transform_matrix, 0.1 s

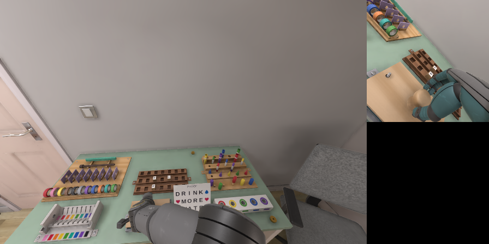R 309 288 88, -1 2 -100, 100 3 -1, 37, tips 13 14 105, 18 64 106, 4 63 105. Base. Camera 28 152 723, 84 -8 -53, -9 -100 0
matrix: -0.030 1.000 -0.008 0.309 0.999 0.030 0.024 0.288 0.025 -0.007 -1.000 0.088; gripper: 0.037; thumb: 0.013 0.014 0.105; index: 0.018 0.064 0.106; middle: 0.004 0.063 0.105
base: 0.000 0.000 0.000

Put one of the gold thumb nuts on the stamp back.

matrix: -0.030 1.000 -0.008 0.309 0.999 0.030 0.024 0.288 0.025 -0.007 -1.000 0.087; gripper: 0.040; thumb: 0.013 0.012 0.105; index: 0.018 0.065 0.105; middle: 0.004 0.066 0.105
